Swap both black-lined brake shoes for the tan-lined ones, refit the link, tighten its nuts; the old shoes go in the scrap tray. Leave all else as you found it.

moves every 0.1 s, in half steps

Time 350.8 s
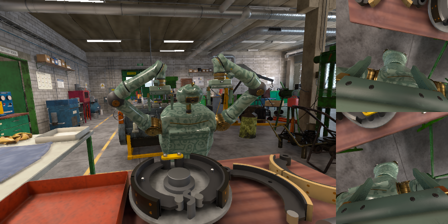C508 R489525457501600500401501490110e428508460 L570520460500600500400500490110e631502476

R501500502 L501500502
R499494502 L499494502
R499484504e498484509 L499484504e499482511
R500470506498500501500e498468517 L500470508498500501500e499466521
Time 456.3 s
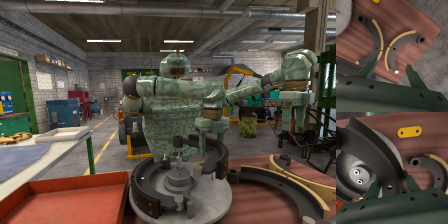C508 R536554379498600501595502531057e468494397 L608537379500600500590500544078e632494447

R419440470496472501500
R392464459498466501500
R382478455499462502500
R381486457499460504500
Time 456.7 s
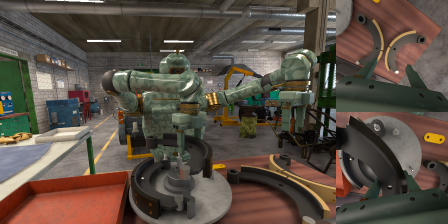C508 R514550370499600500582501557057e450489396 L607537379500600501590500544078e632494447

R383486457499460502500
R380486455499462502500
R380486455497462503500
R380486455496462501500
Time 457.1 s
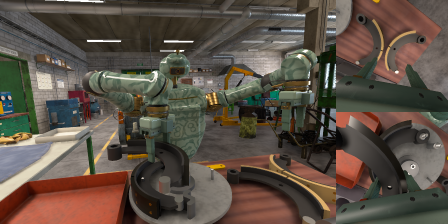C508 R489550361499600500560500580057e431489399 L607537379500600501590500544078e632494447

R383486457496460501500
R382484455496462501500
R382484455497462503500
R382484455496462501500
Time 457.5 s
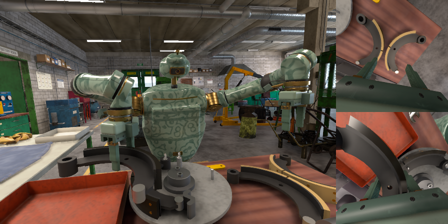C508 R464550351499600501532500595057e417490404 L607537379500600501590500544078e632494447

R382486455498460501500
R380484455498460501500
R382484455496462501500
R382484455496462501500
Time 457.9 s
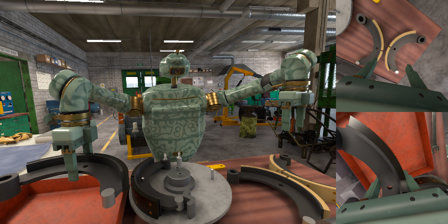C508 R438550342499600502500498600057e409492407 L607537379500600501590500544078e632494447

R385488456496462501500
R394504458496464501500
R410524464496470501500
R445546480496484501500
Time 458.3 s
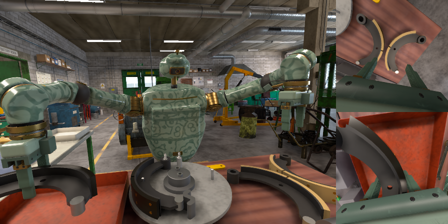C508 R417556333499600502474498597057e409497405 L607536379500600501590500544078e632494447

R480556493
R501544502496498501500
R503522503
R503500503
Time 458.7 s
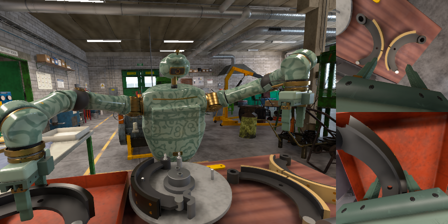C508 R416567333498600501473498596057e408503404 L607537379500600501590500544078e632494447

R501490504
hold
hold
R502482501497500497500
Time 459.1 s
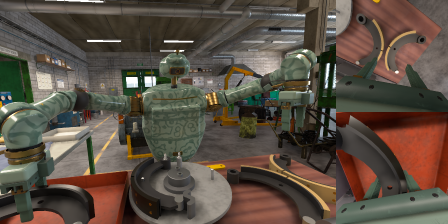C508 R416568333498600501473498596057e408504404 L607537379500600501590500544078e632494447

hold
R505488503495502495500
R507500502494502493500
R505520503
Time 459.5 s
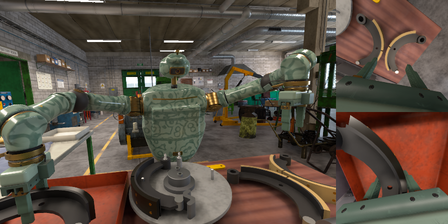C508 R417570333501600500474500597057e407505404 L607536379500600501590500544078e632494447

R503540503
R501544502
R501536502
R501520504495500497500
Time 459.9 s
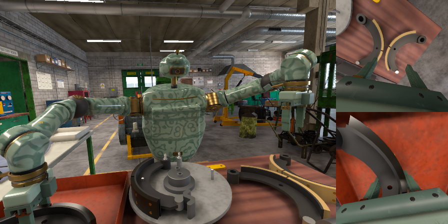C508 R417582333501600501474500597057e407511403 L607537379500600501590500544078e632494447

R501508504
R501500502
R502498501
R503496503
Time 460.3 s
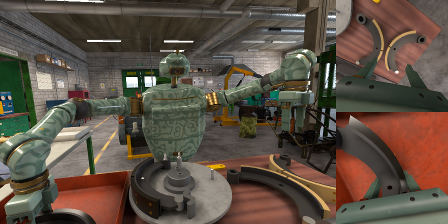C508 R417586333501600500475500597057e407513403 L607537379500600501590500544078e632494447

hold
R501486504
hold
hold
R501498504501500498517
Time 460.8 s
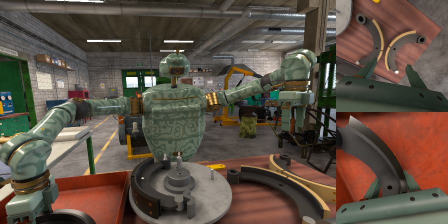C508 R417586333501600499474501597057e407513403 L607537379500600501590500544078e632494447

hold
R501500504
hold
R499494502
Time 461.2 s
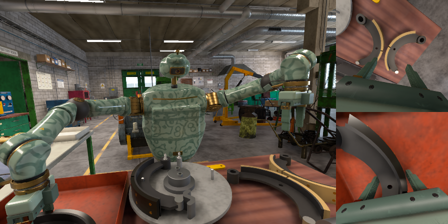C508 R417586333502600500474501597074e407514403 L607537380500600500590500544078e632494447

R499478502
R499456502
R500432500
R501408502
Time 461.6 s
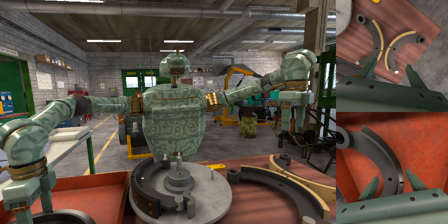C508 R417575333502600500474501597074e406510404 L607536380500600500590500544078e632494447

R501386502
R521394515500484500500
R558426538501460502500
R586462560501440502500
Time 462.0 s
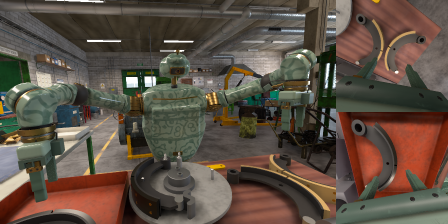C508 R425556338501600500456501590074e405499407 L608536380500600500590500544078e632494447

R602484570500430500500
R608496572502428499500
R610500572502426499500e505480505
R611500574502426499500e514480498
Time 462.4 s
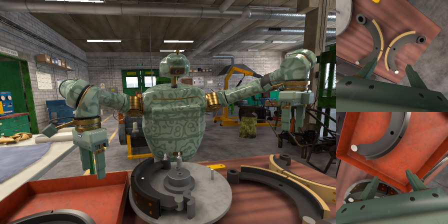C508 R448555353501600500417500555074e404494410 L608536380500600500590500544078e632494447

R609500574500426500500e521484492
R608506572500426500500e531484485
R607512569502428499500e540488479
R583532556502444499500
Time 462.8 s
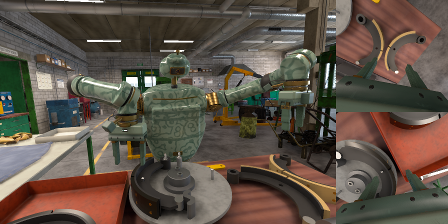C508 R470557367499600500400499506074e410490407 L608536380500600500590500544078e632494447

R546560533501470498500
R518568512501488498500
R503554505
R501530504
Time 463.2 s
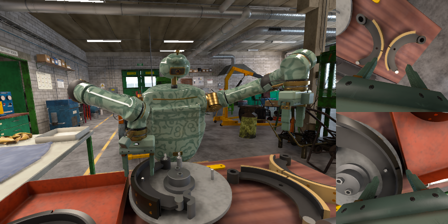C508 R473569370500600500400500497074e413496403 L607536380500600500590500544078e632494447

R501510502
hold
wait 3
R502500499
hold
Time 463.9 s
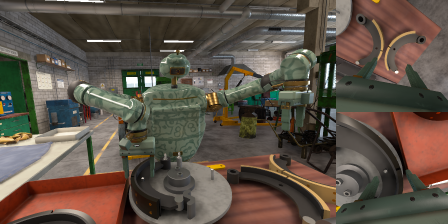C508 R474570369500600500400500498074e413497403 L608536380500600500590500544078e632494447

hold
hold
R500500500498500501493
R501504498
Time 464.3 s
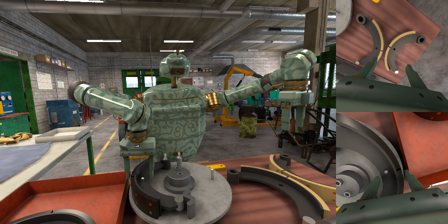C508 R474570369500600500400500498067e413497403 L608536380500600500590500544078e632494447

R502510499
R502514499
R501518502
R501520502
